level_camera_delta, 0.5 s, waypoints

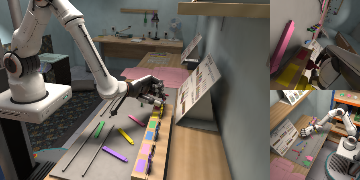R 159 410 774, 93 32 -16, 18 -2 98, 11, tips 24 44 155, 25 90 157, 9 62 105, -14 57 93, -30 57 83. Base. Camera 1315, 1 42 91, 100 -3 0

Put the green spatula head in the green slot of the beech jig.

R484493505500501500501t500500500i500500500m500500500r500500501l500499501 B500500500
